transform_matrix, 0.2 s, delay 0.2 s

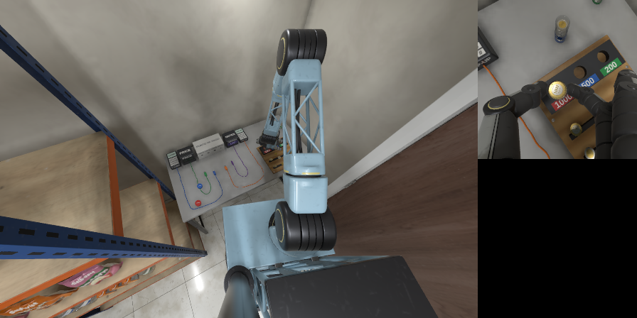R 680 -110 891, 47 -19 -86, -32 -95 3, 27, tips 0 -27 175, 30 103 173, 0 23 177, -30 103 173. Base. Camera 7 194 1827, 52 -7 -85, -14 -99 0
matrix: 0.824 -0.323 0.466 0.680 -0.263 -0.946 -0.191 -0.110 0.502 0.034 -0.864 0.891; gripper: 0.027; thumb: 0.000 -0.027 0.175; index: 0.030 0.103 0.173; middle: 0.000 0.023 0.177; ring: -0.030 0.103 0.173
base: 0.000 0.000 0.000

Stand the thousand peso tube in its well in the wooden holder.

matrix: 0.824 -0.324 0.466 0.680 -0.264 -0.946 -0.191 -0.110 0.502 0.035 -0.864 0.881; gripper: 0.012; thumb: 0.000 -0.010 0.169; index: 0.030 0.109 0.170; middle: 0.000 -0.002 0.167; ring: -0.030 0.109 0.169
